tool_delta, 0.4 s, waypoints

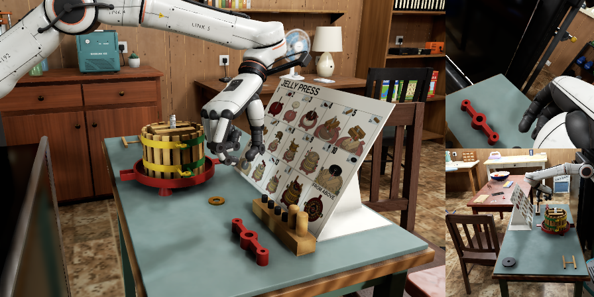R 39 274 729, 10 98 -15, -73 -3 -68, 13, tips 24 41 154, 25 89 156, 9 62 105, -14 57 94, -30 55 85. Base. Camera 414, 0 31 95, 100 0 0

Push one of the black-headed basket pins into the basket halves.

R594479574502509482499t500500500i499501500m500500500r500500499l501500500 B500500500
